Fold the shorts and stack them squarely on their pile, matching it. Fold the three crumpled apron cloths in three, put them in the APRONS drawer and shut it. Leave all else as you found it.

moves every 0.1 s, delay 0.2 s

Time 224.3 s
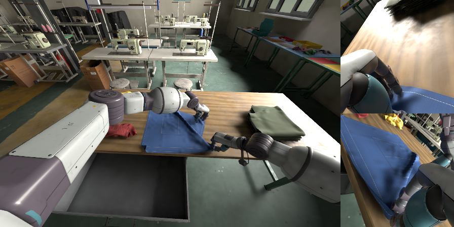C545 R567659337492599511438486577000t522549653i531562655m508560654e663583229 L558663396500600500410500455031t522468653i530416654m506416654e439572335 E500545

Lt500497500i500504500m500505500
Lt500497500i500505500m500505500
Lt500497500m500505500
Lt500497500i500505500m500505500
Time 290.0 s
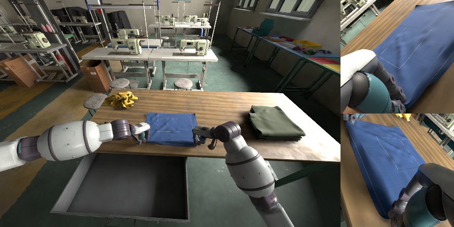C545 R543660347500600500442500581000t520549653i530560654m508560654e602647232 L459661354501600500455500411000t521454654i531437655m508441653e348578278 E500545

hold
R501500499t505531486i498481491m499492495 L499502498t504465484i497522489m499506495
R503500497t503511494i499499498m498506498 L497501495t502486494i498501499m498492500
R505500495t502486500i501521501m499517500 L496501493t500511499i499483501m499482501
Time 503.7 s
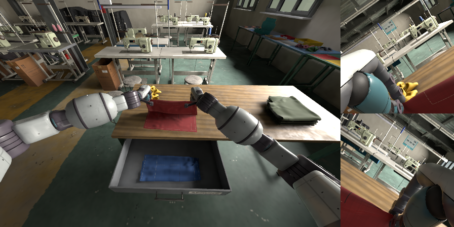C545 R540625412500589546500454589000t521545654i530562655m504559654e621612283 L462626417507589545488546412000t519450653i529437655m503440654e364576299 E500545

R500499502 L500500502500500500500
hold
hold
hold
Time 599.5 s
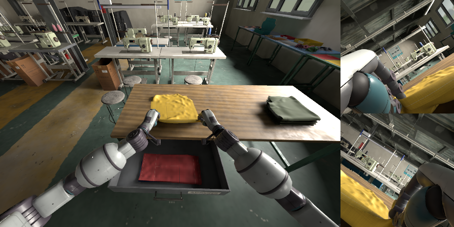C545 R550642379489575565487434574000t518552652i530560654m503560654e630629234 L477643379514575565484566427000t518447650i532436653m505431655e374629256 E500545

R500504498
hold
hold
hold
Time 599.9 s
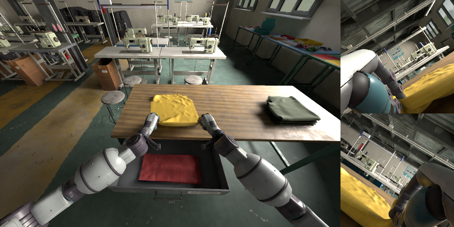C545 R550645376489574566487433573000t518552652i530560654m503560654e628631228 L477646377515574566485567427000t518447650i532436653m505431655e374631251 E500545

L500500500
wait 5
R499501498 L500501496
R499502495501500500500 L499502491501500500500
R498505490502501500500 L498505484
R498507487502501501500 L498507480502500500500
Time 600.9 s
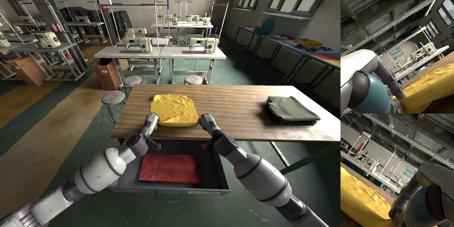C545 R550645376489574566487433573000t518552652i530560654m503560654e627632227 L477646376514574565484567427000t518447650i532436653m505431655e374631250 E500545

R498509486502500501500 L499509479502500500500
R499510487502500500500 L499511480502500500500e499505478
R499513487502500500500 L499513480502499500500e499504477
R499514488502501500500 L498514481502499499500
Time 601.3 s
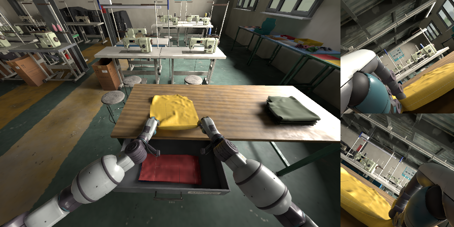C545 R550647372488573568488431572000t518552652i530560654m503560654e625634222 L476648369515573567484569429000t518447650i532436653m505431655e374633243 E500545

R499516492 L499516486502500499500
R500518497501500500500 L499518493
R500515502e492506495 L500515501
R500512504e494504499 L501511505
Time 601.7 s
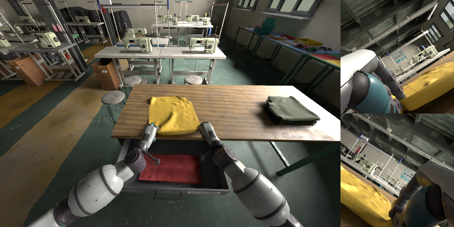C545 R549653367489571569488430570000t518552652i530560654m504560654e619638214 L475654362515571569485570431000t518447650i532436653m505431655e374635235 E500545

Re497503501 L500506504
R500501501
hold
hold
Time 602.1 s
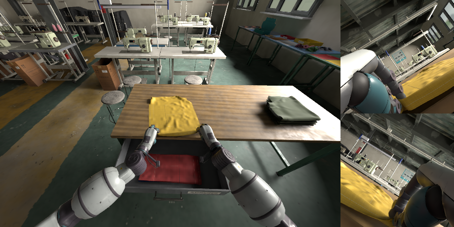C545 R549658368488571570488429570000t518552652i530560654m503560654e616640212 L476659362515571569485571431000t518447650i532436653m505431655e375636232 E500545

hold
hold
Rt508529486i499482491m503492495 Lt507476489i497516492m501510494
Rt505509495i500502499m502504498 Lt505494497i498501498m501499498
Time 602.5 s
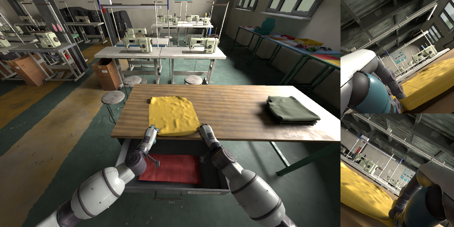C545 R549657368488571570488429570000t518552652i530560654m504560654e617640212 L476658362515571569485571431000t518447650i532436653m505431655e375636233 E500545

Rt504485501i500517501m500520502 Lt504516502i498485501m501487500
Rt503475502i500522501m501523501 Lt504524503i498479501m501484500
Rt503473502i500523500m502522500 Lt504527504i498479501m500484501
Rt501486501i500513500m502511500 Lt501513502i499489501m500493501
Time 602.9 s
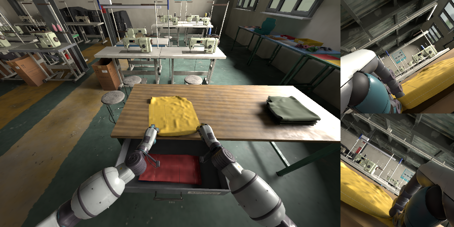C545 R549657368488571570488429570000t519552651i530566654m505567654e617640212 L475658362515571569485571431000t518448650i531432653m506428654e375636233 E500545

Rt500497500i500505500m501504500 Lt500503500i500498500m500498500
R500501500i500499500m500499500
Rt500499500i500499500
hold
hold
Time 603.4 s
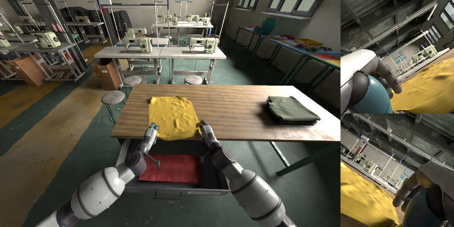C545 R549657368488571570488429570036t521530653i530587654m506587654e617640212 L475659362515571569485571431036t522470653i530414654m506414654e375636233 E500545

hold
R502500490t500493500i500504500m500504500 L500499490t500504500i500496500m500496500
R503498481t500489500i500507500m500507500 L499497481t500507500i500493500m500493500
R503489479499500500500t500488500 L498489477499498501500e492495490
R502480486496501500500t500488501 L497479483496495501500e493494500
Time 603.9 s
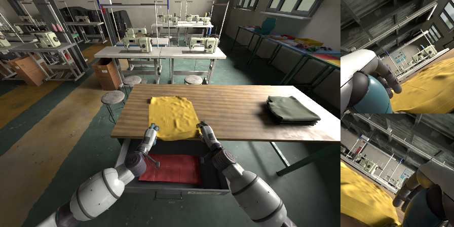C545 R550657364488571569488430570041t521528652i530590654m506590654e617639208 L475658358515571569485571431043t522473653i530410654m506410654e374636229 E500545

R501473497492501499500t500495501e538472527 L497474494491493501500e496494516
R500474507487501498500t500502500e543466547 L496475504487492502500e500495529
R499478517484501497500t500505500e536467560 L496478514484492502500e505497541
R497482523483501497500e523473565 L497482520482493502500e510498547
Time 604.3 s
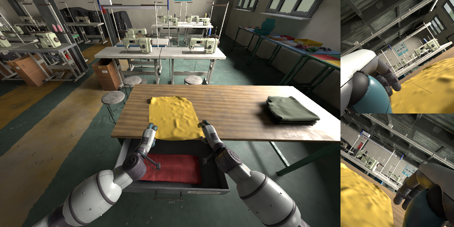C544 R550649361490576564488435575055t521518653i530593654m506593654e625634212 L474650355510576564490565425050t522477653i530407654m506407654e373634232 E500545

R497486528482501497500e511478565 L497486525482493501500e515498550
R497489530482501498500e501483562 L497490528482493501500e518497550
R497493532482501498500e494487559 L496494529482494501500
R496498532482501498500e488490556 L497498530482495500500
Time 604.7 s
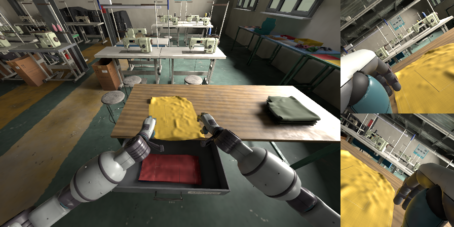C545 R549643370494589544488455589051t521522653i530593654m506593654e636623236 L472644362502589545497545411050t522477653i530407654m506407654e376633249 E500545

R496503533482501498500e483492554 L496502532482495499500
R496506534483502498500e479493551 L495505534483495499500
R497509533484501498500 L496509533484496499500
R497509531486501499500 L497509530486496499500
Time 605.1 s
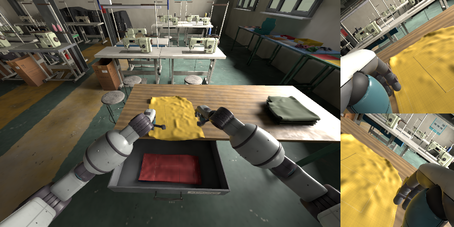C545 R548644382497598521488479597050t521522653i530593654m506593654e631619259 L470645374499598521505521402050t522477653i530407654m506407654e384631267 E500545

R498509524489501499500 L497509524489497499500
R498507518493501499500 L498507517493498500500
R499503509497500499500 L499503509497499500500
L500500503499499500500
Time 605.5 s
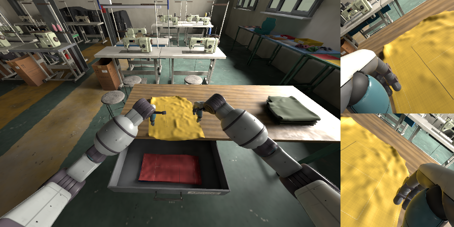C545 R547648393499600502490498599050t521522653i530593654m506593654e622617276 L469649385500600502510502400050t522477653i530407654m506407654e393629279 E500545

hold
hold
R500502501 L500502500
R500509502 L499509502
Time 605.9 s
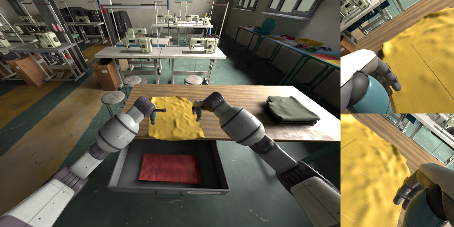C545 R547649395500600500490500599050t521522653i530593654m506593654e620616279 L469650386500600500511500401050t522477653i530407654m506407654e395628282 E500545

R499517503 L498517503
R499521504 L497521503
R499521504 L498521502
R499521503 L499521502
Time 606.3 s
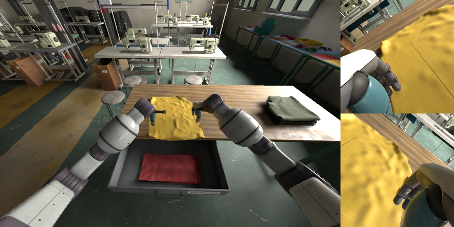C545 R547653395500600500490500599050t521522653i530593654m506593654e619617279 L469654387500600500511500401050t522477653i530407654m506407654e395629281 E500545

R500520501 L500520501
R500514500 L500514500
R501507500 L500508500501500500500
R500504500 L500505500
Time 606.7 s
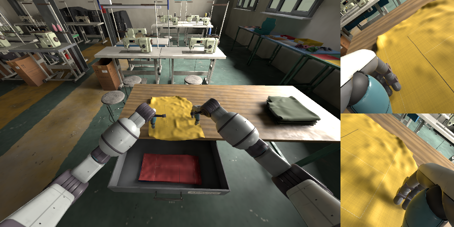C545 R547662396500600500489500599050t521522653i530593654m506593654e617620277 L468662388500600500511500401050t522477653i530407654m506407654e396631279 E500545

R500505500 L500505500
L500505500
Rm499500501
Lt500501501
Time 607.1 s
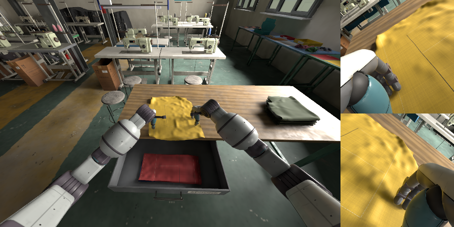C544 R547662397500600501490499599050t521522653i530593654m506593654e617621278 L468664388500600500511501401050t522477653i530407654m506407654e396632278 E500545

Rm499500501 L500504501
hold
R501504500t501501500 L500504500
Rm500501500
L500503500t499502500
hold
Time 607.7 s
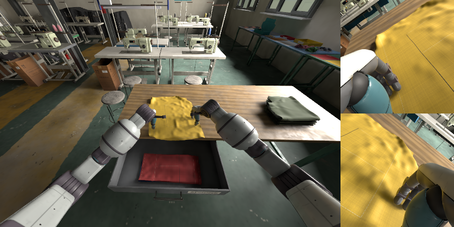C544 R547662397500600501489499599050t521523653i530593654m505593654e617621278 L468664388500600500511500401049t521476653i530407654m506407654e396632278 E500545

hold
Rt500503500i500497500m500497500 Lt500497500i500503500m500503500
Rt500505500i500495500m500496500 L500504500t500496500i500504500m500505500
Rm500496500 Li500504500
Rt500505500i500495500m500496500 Lt500496500i500504500m500505500
Ri500495500m500496500 Lt500496500i500504500m500505500
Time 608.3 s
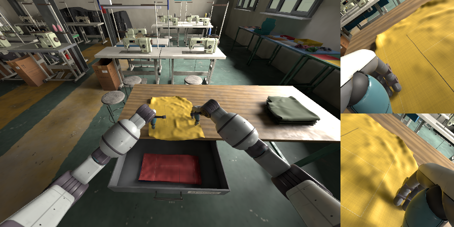C544 R547662397500600500490500599045t521524653i530590654m505590654e617621278 L468664388500600500511500401045t521475653i530410654m506410654e396632278 E500545

R500505501t500505500i500495500m500496500 Lt500495500i500504500m500505500
Rt500505500i500495500m500496500 Li500504500m500505500
Rt500506500i500495500m500496500 Lt500494500i500504500m500505500
R500504501t500506500i500495500m500496501 L499504502t500494500i500504500m500505500
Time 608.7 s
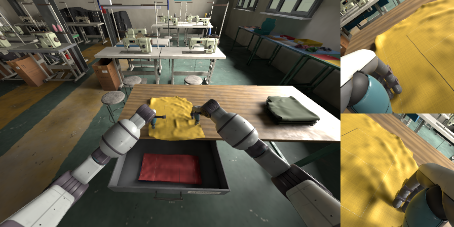C544 R547662397500600500490500599038t521526653i530584655m505586654e617621278 L468664388500600500511500401039t521474653i530415654m506416654e396632278 E500545

Rt500507500i500495500m500496501 Lt500493500i500504500m500505500
R500505501t501507500i500495500m500495500 Lt500492499i500504500m500505500
Rt501507500i500495500m500494500 Lt500492499i500504500m500505500
Rt501507500i500495500m500494500 Lt500492499i500504500m500505500
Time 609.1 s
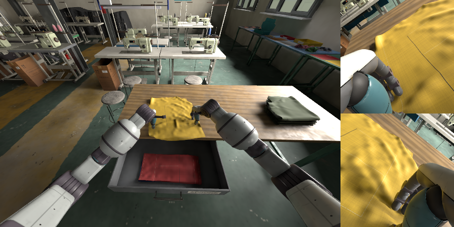C544 R547662397500600500490500599028t521531654i530578655m505581655e617621278 L468664388500600500511500401031t521472654i530420654m506422655e396632278 E500545

Rt501508499i500495500m500495500 Li500504500m500505500
Rt501509499i500494500m500494500 Lt500494500i500504500m500505500
R500504501t501508499i500494500m500494500 Lt500494500i500504500m500505500
R500504501t500507500i500494500m500494500 Lt500494500i500504500m500506500
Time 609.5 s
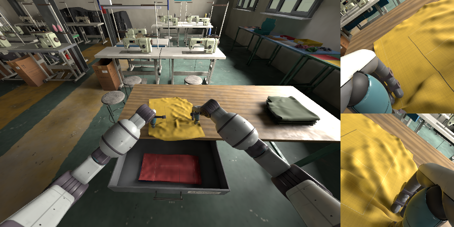C544 R547662397500600500489500599017t521536654i530572655m505574655e617621278 L468664388500600500511500401020t521466653i530424654m506428655e396632278 E500545

Rt500506500i500494500m500494500 Lt501493499i500504500m500506499
R501505501t500506500i500494500m500494500 Lt501492499i500505500m500506499
Rt500508499i500494499m500494500 Li500505500m500505500
Rt500509499m500495500 Lt500495500i500505500m500504500
